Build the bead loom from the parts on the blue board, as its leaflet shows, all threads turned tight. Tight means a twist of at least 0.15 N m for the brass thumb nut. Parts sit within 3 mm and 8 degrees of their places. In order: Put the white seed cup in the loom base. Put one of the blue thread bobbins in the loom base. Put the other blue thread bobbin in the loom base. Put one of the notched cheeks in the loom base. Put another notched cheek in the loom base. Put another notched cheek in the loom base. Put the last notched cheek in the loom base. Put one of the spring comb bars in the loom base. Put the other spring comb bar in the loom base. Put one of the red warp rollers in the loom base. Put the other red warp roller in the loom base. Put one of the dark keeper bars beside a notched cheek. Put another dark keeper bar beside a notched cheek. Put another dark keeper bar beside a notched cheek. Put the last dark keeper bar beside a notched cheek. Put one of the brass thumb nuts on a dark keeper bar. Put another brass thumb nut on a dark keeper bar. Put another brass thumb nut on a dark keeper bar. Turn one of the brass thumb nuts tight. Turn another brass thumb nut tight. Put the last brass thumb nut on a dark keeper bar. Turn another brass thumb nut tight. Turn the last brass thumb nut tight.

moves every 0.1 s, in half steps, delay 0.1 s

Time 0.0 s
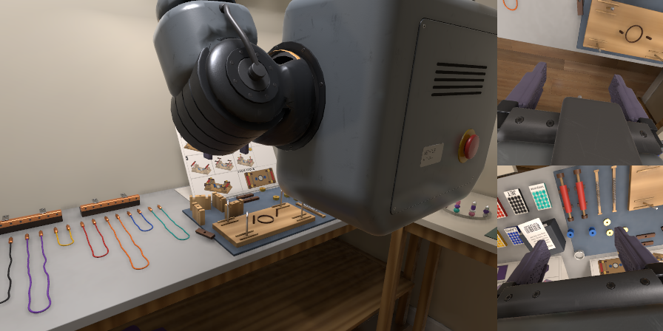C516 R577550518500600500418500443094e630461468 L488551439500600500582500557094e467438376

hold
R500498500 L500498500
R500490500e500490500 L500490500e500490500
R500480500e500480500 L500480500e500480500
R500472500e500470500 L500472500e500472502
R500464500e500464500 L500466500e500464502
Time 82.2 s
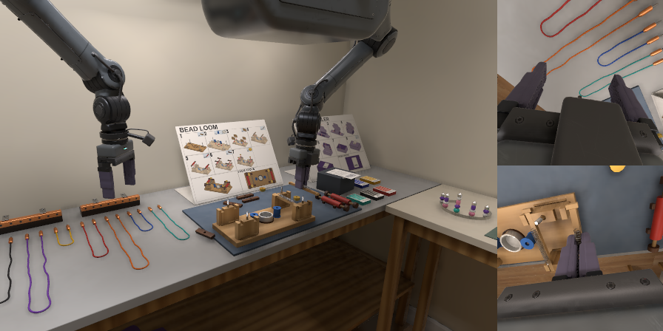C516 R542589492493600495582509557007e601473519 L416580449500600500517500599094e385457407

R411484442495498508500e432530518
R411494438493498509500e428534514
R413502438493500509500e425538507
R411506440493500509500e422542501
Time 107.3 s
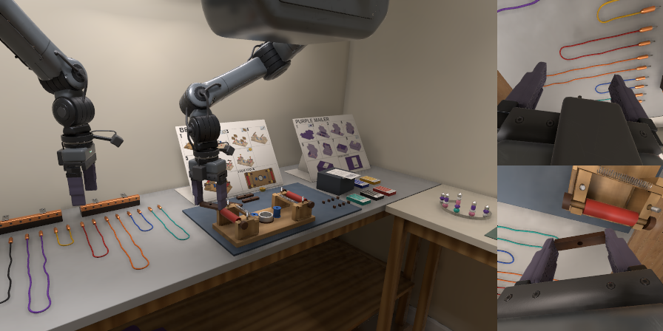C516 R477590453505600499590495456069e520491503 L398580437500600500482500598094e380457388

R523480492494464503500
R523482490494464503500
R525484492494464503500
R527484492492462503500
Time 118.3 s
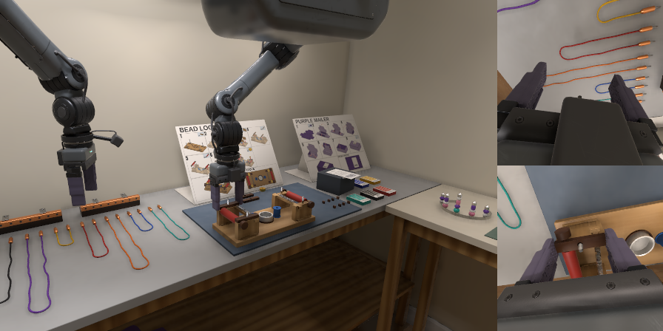C516 R487597466500600500583500556069e526484512 L398580437500600500482500598094e380457388

hold
hold
hold
hold
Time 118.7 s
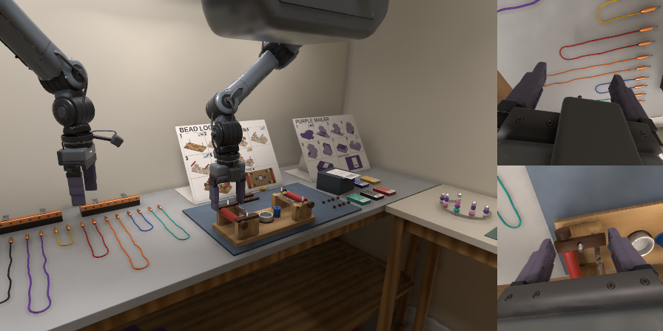C516 R487597466500600500582500557079e526483512 L398580437500600500482500598094e380457388

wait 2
R503478508
R506456519500500500504e510466523
R516460546e525458532
R524476568500502500506e543460538
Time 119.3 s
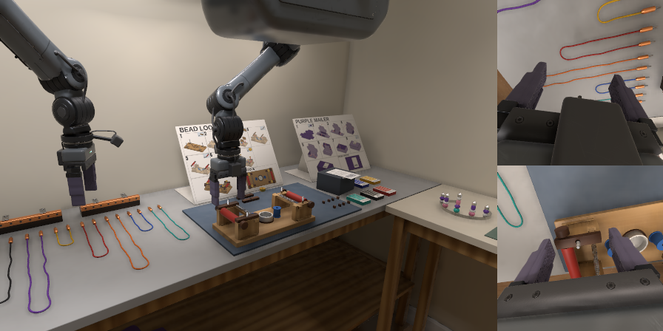C516 R488591469500600500582500557079e529478517 L398579437500600500482500598094e380457388

R530496585
R532512591500500500509
R530524591e562500522
R530532589e563514514
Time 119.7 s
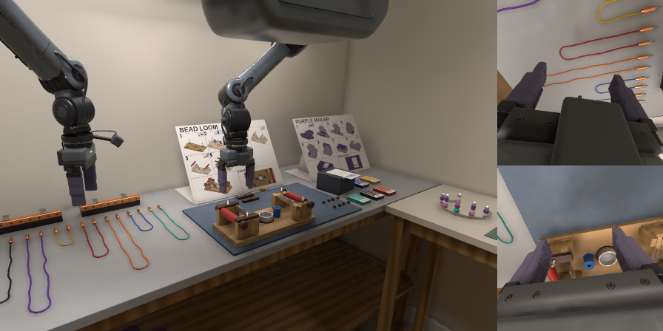C516 R495591488500600500582500557088e542474523 L398580437500600500482500598094e380457388

R532538587
R530540587
R527542583e540522500
R525540575e537528495
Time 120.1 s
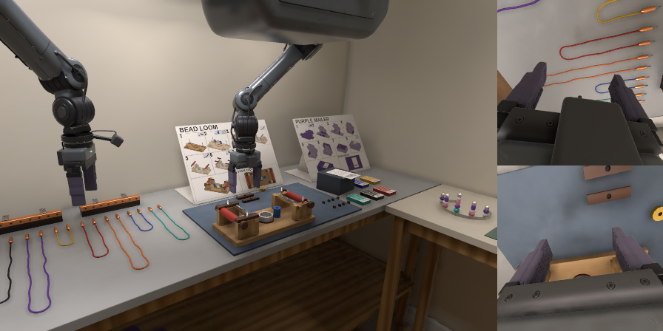C516 R501600507500600500582500557088e552477524 L398580437500600500482500598094e380457388

R521532558e516516495
R512522541
R506512519
hold
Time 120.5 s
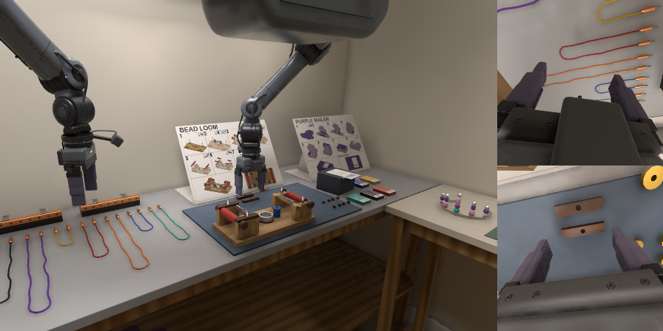C516 R506606519500600500582500557088e554480524 L398579437500600500482500598094e380457388

hold
R498500500
R498504500
R498526500
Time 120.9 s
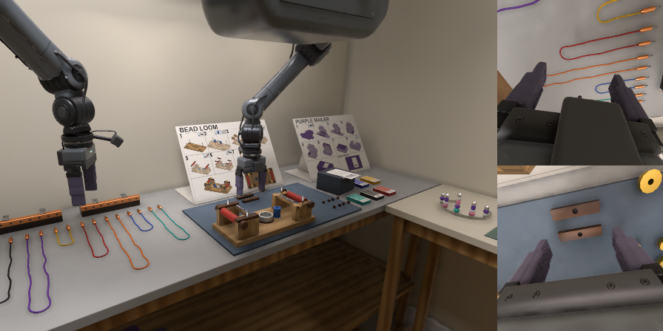C516 R506606519500600500582500557088e554480523 L398580437500600500482500598094e380457388

R500544500500498500493
R502538498
R500520500
hold
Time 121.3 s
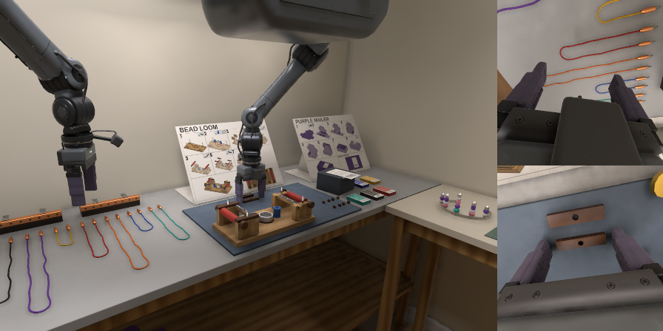C516 R505614519500600500582500557088e551485521 L398580437500600500482500598094e380457388

Re508506499
R500500500500502500493
hold
R500500500500500500493
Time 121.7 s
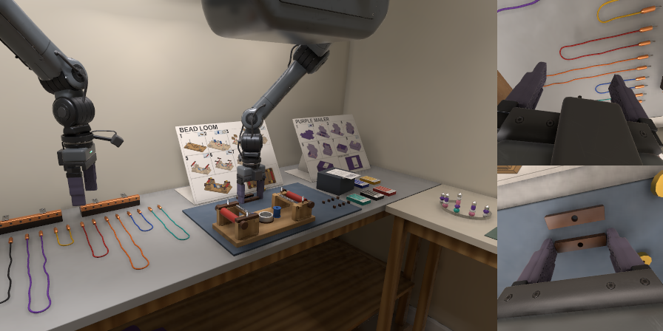C516 R506614519500600500582500557074e552486520 L398580437500600500482500598094e380457388

hold
R500500500500500500493
hold
hold
R502472498
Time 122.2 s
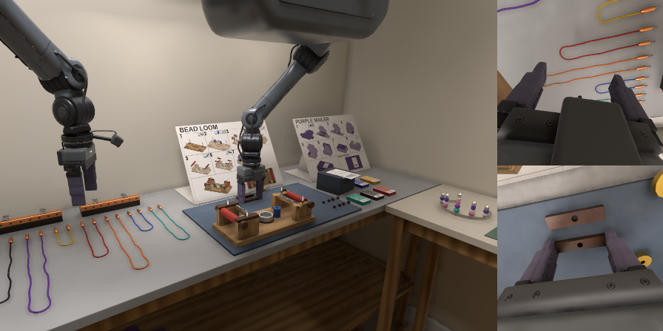C516 R506614519500600500582500557069e552486520 L398580437500600500482500598094e380457388

R507444495
R520424484
R535418465
R551424452
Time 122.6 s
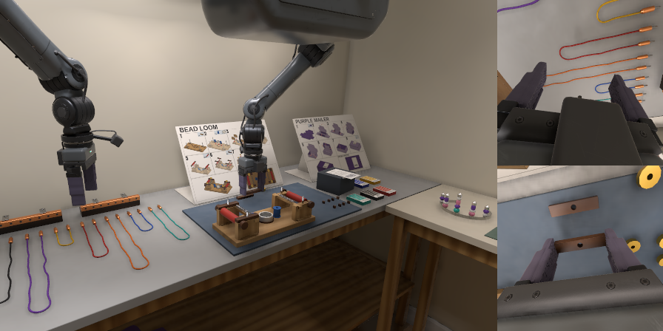C516 R509601516500600500582500557069e562476526 L398579437500600500482500598094e380457388

R561434445e563458514
R568446438e562464508
R568458436
R561474443
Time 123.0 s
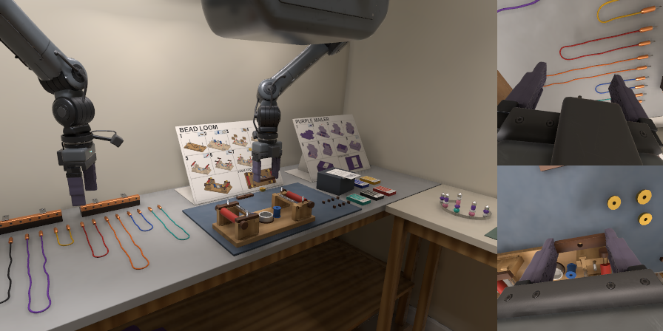C516 R522587504500600500582500557069e576469527 L398579437500600500482500598094e380457388

R548492456
R526512474
R509526491
R500522500e501518494
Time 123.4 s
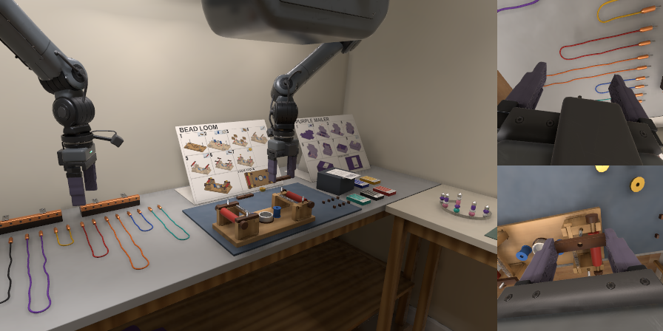C516 R531587496500600500582500557069e581471526 L399580437500600500482500598094e380457388

hold
hold
hold
R500508500
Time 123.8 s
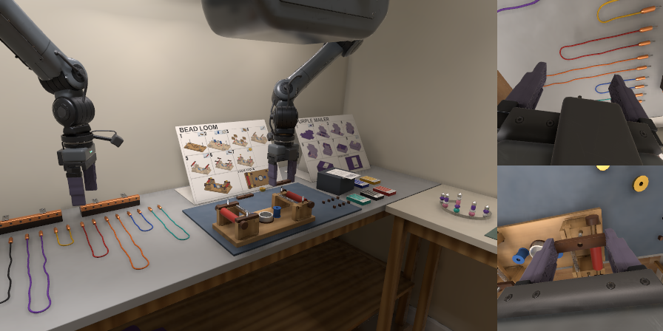C516 R531589496500600500582500557069e581472526 L398580437500600500482500598094e380457388

R500514500
R500516500
R498516500
R500522500
